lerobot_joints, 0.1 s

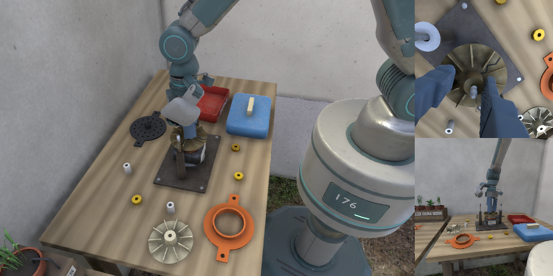R joints 64 30 108 6 45 -32, 275 -448 120, 5 8 -100, 60 80 9, 40. Torso joints 163. Base. Camera 711 -124 620, -61 -38 -69, -52 85 0
{"j1.pos": 63.5, "j2.pos": 30.2, "j3.pos": 107.6, "j4.pos": 6.4, "j5.pos": 45.0, "j6.pos": -31.5, "grip.pos": 45, "t1.pos": 162.9, "forward.pos": 0.0, "left.pos": 0.0, "turn_left.pos": 0.0}

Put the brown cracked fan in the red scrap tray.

{"j1.pos": 63.7, "j2.pos": 30.0, "j3.pos": 107.9, "j4.pos": 6.9, "j5.pos": 44.7, "j6.pos": -32.0, "grip.pos": 0, "t1.pos": 162.9, "forward.pos": 0.0, "left.pos": -0.1, "turn_left.pos": 0.0}
